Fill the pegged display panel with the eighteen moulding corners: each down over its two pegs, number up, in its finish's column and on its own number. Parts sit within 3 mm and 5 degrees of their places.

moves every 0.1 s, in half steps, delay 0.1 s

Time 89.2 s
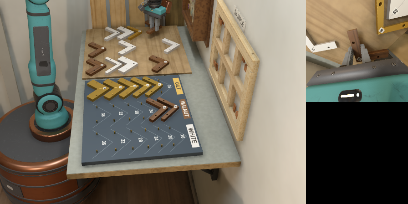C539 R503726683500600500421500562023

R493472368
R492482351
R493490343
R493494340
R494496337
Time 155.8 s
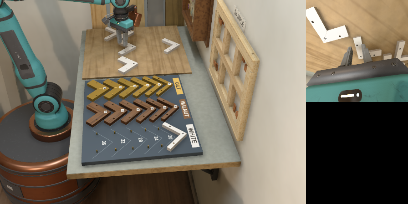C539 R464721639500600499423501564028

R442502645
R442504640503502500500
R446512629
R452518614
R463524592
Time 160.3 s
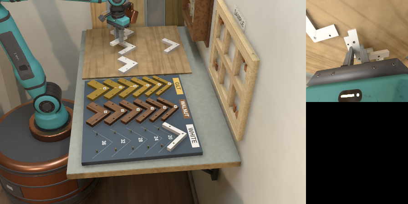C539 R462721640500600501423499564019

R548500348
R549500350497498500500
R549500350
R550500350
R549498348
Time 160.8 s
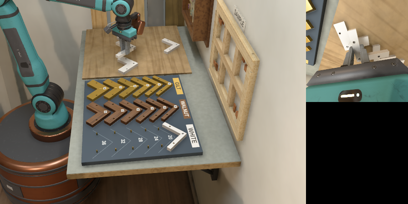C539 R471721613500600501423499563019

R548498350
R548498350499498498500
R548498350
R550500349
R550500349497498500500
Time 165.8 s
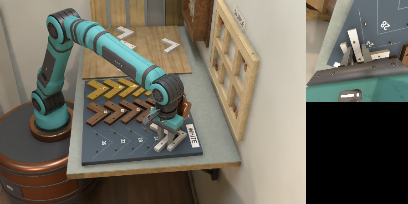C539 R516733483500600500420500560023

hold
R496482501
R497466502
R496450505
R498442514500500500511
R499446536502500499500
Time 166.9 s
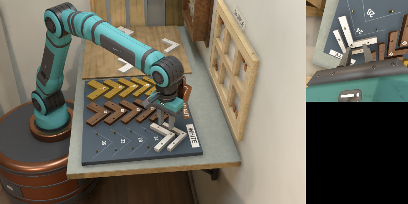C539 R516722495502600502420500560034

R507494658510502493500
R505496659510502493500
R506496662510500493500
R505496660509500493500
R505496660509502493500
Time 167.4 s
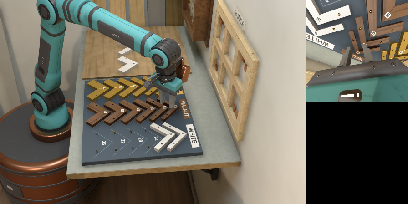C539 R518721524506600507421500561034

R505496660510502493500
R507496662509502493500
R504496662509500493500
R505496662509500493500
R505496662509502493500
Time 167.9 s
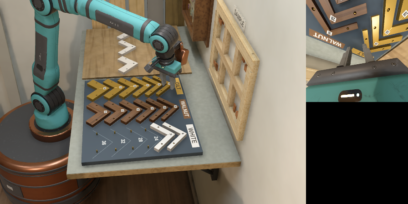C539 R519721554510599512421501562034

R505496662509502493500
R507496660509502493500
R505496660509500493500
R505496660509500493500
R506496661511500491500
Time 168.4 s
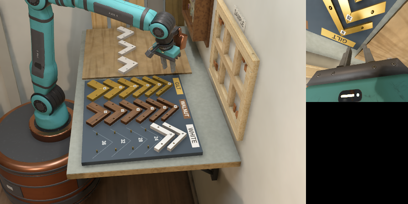C539 R521721584515597517422501563034

R506496661512502493500
R506496661512502493500
R507496661509502492500
R506498660509502492500
R507500657509500492500
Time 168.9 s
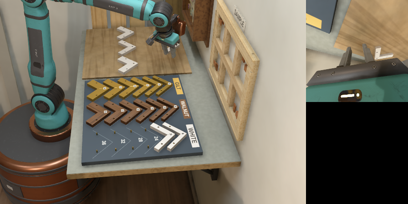C539 R522721614519595523422500563034

R504508644509500492500
R505516628508500494500
R504522606506500495500
R503524583
R502520556
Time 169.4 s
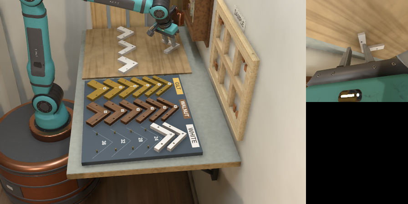C539 R523723640523593527423501564034

R501512533504500499500
R500504516
hold
hold
hold
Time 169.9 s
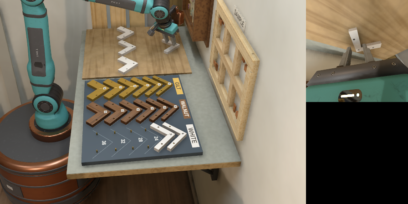C539 R524726647524593529423500564034

R498498501
hold
R498504501
R498516501
R498530501
R500538500
R500538500
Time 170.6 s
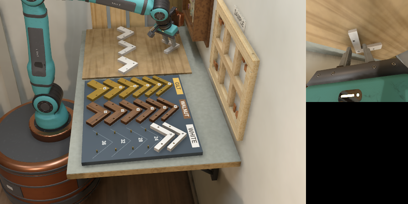C539 R524729648524592530423500563034

R499532498
R497522500
R497514500
hold
hold
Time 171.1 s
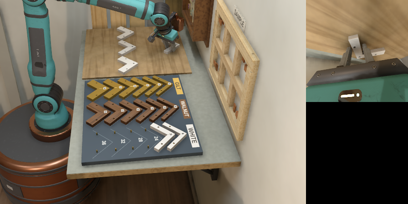C539 R524734647524592530423500564034

hold
R497498500499500498466
hold
hold
hold
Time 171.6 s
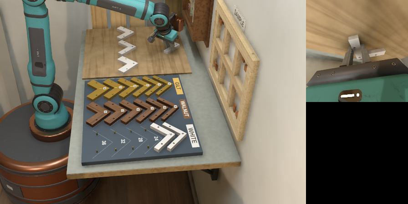C539 R524734647524592529423500564023

R498498501500500500500
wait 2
R498482501
R497466500
R496444495
R494434484
R493434459
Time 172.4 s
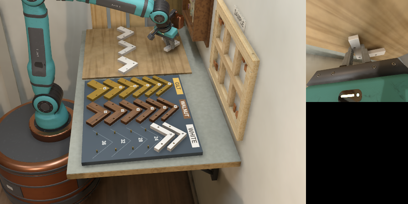C539 R524730647524592529423500564023

R488442429
R485458393
R481472368
R478484350
R477490343
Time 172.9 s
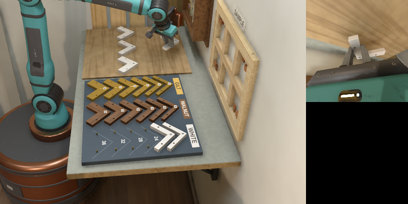C539 R522721631524592530423500564023

R476494339498498501500
R475496337
R475498337
R476500337
R476500337
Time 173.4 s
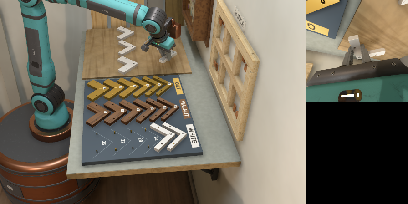C539 R518720601524592530422499563023

R476500337497498500500
R475498335
R473498336
R474498336
R475498336500498500500
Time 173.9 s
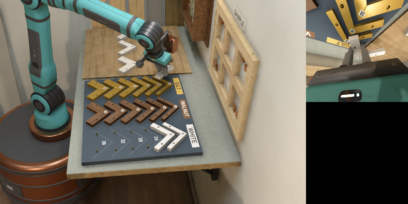C539 R514720570524592530422500562023

R476498338
R476500338
R477500338
R476498339
R475498337
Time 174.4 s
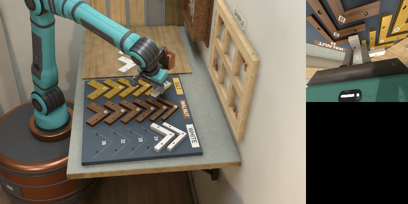C539 R510720540524592531421500561023

R475498337498498501500
R475498337
R476500339
R476502341
R476506344
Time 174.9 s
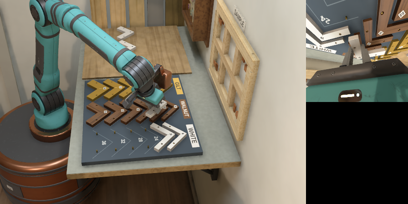C539 R505720509523592531421500561023

R477514359
R480524375499498498500
R483528399
R487530424
R491524452
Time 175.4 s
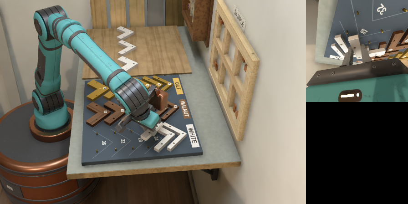C539 R502724484523592531420500560023

R494514472
R496506488
hold
hold
hold
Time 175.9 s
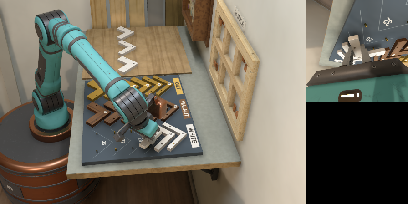C539 R501727479523592530420500560023

hold
R498502501
R497506500
R497510500
R497512500
R496512501
R497512502
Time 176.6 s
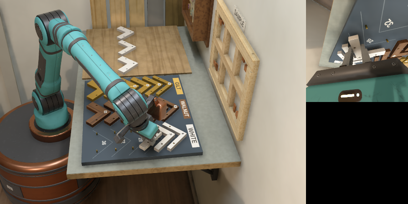C539 R501729479523592530420500560023

R497512502
R498512501
R498510501
hold
hold
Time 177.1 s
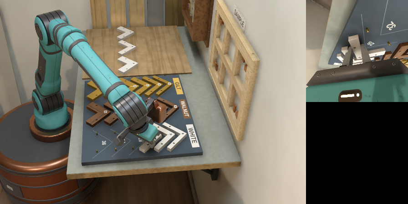C539 R501732479523592530420500560023

hold
R498498501500500500510
R498498501500500500504
R498494501
R497478502
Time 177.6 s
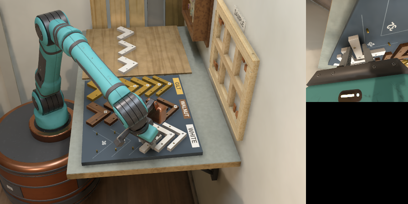C539 R501732479523592531420500560027

R497462502
R496448508
R494444519498500501511
R491448544497502502500
R484456575495502504500
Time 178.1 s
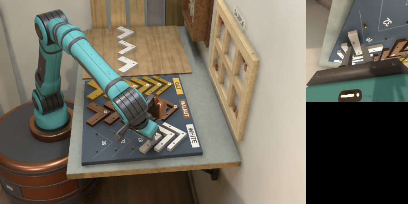C539 R501726479523592530420500560035

R476468608494502505500
R473476633494500505500
R470486649492500506500
R469492657492500506500
R467496658492502506500
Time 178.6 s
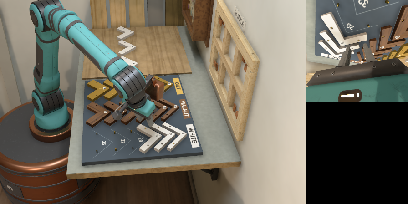C539 R498721498520594527421500561038

R466498660492502506500
R466498660492502506500
R465498661492502506500
R466498661492502506500
R466498661492502506500
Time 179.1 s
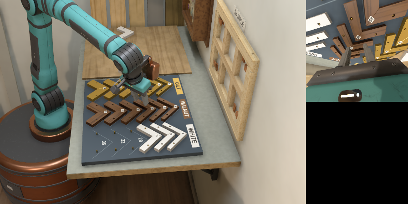C539 R492721528517596521421500562038

R467498661492500506500
R469498660492500506500
R469498660492500506500
R469496660492502506500
R466496660492502506500
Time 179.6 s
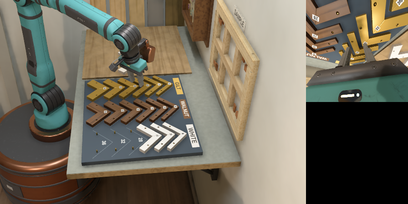C539 R487721558513598515422500562038

R466496660492502506500
R467498660493502508500
R467498660493502508500
R468498660492502506500
R467498662492500506500
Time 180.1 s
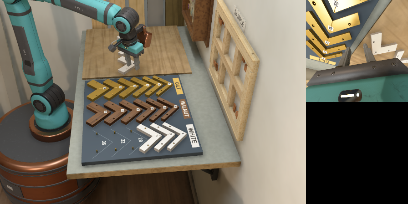C539 R481721588508599510423500563038

R467498662494500505500
R466498660494500505500
R469500658495502507500
R468504653495502507500
R472512639495502507500
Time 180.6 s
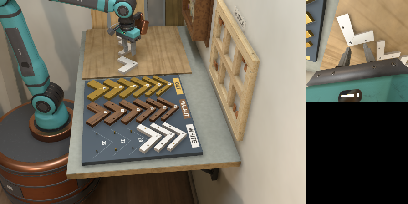C539 R475721618504600504423501564038

R476520624494500505500
R480524598
R485524575497500503500
R490518547
R495512528
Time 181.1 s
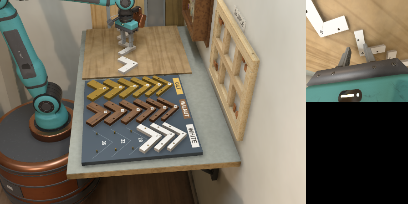C539 R471725640501600500423501564038

hold
hold
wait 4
R499498498
R499500498
hold
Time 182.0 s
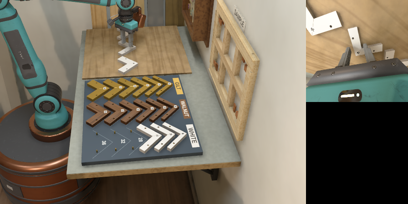C539 R470727644500600500423500564038

hold
R499498498
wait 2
R497500500
R499512498
R500526500
R502536499
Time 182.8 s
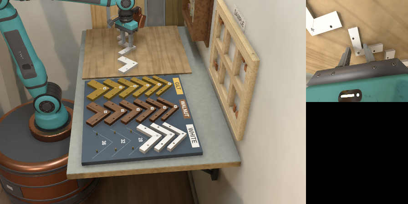C539 R470727644500600500423500564038

R500540500
R499534498
R497526500
R497516500
R497508500
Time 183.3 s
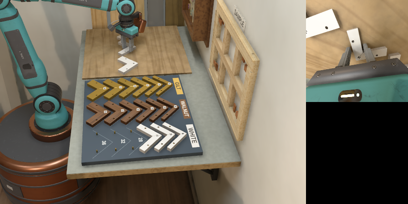C539 R471734644500600500423500564038

hold
hold
R500498500500500500462
hold
hold
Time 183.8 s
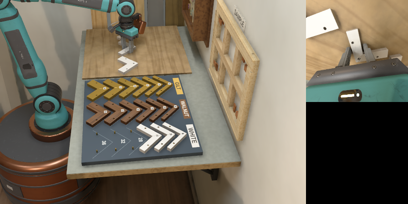C539 R470735644500600500423500564036

hold
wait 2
R497484500
R499466498
R498446494
R500434484
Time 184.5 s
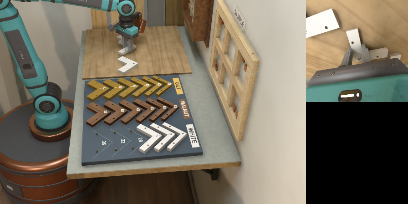C539 R471733644500600500423500564027

R502434459
R505442431
R511458397
R513472372
R516484354500498500500
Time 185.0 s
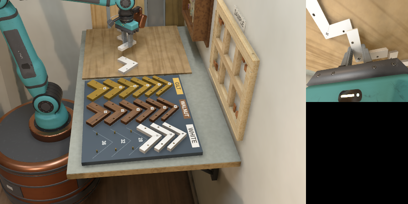C539 R472722633500600500423500564027

R515492344
R516496341
R515498339
R515498340497498500500
R514498338
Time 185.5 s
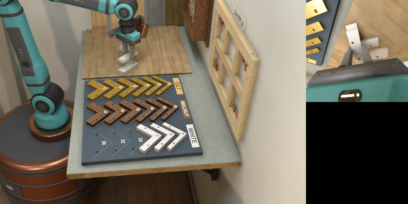C539 R475721605500600501423499564027

R514498338
R515500338
R515498338498498501500
R517500340
R517498340
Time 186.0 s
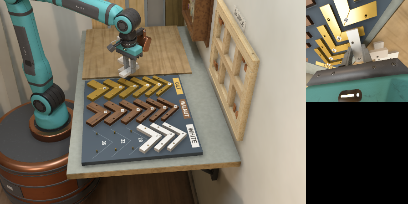C539 R479721575500600501422500563027

R515500339497498500500
R515498339
R515498339497498500500
R517498341
R517500341
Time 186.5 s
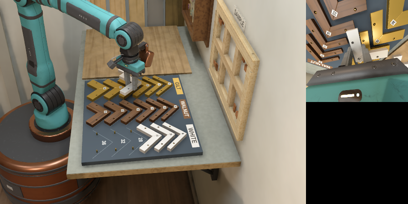C539 R482721545500600501421500562027

R518500341
R515500341498498501500
R515498341
R515498341
R516500344499498498500
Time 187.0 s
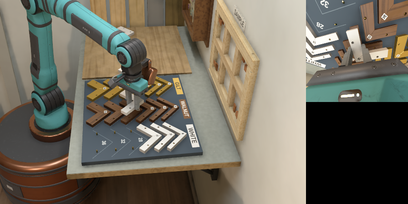C539 R485721515500600501421499561027

R515506349
R514516361
R512526377
R508532401
R507530427498498501500
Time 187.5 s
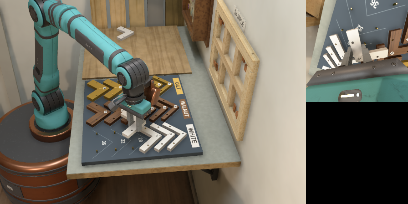C539 R489724488500600501420500560027

R502522453
R501514474
R499508488
R499502496
hold
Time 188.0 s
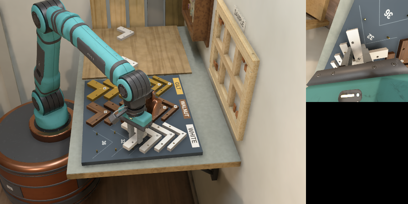C539 R489728480500600500420500560027

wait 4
R497496502
hold
hold
R497498502
R497502502
R497508502
R497512502
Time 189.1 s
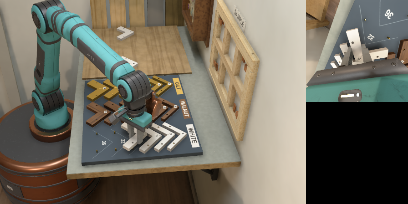C539 R489728480500600500420500560027

R497514502
R498514501
R498512501
R498512501
R498512501
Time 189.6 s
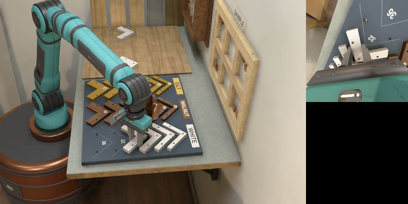C539 R489732480500600500420500560027

hold
hold
hold
R496500501500500500510
R496500501500500500504
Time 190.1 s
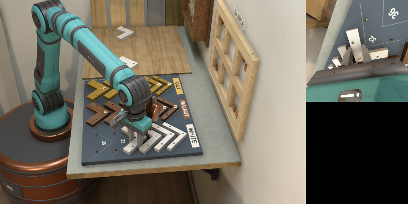C539 R489733480500600500420500560028

R497494502
R498478501
R498460504
R498446507
R496442518500500500511
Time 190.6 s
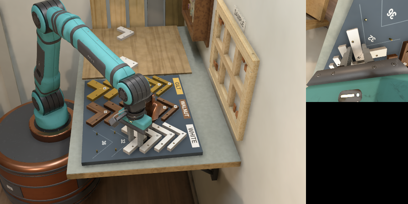C539 R489730480500600500420500560031

R494446545
R489456576
R484466609500502500500
R481476634
R480486650
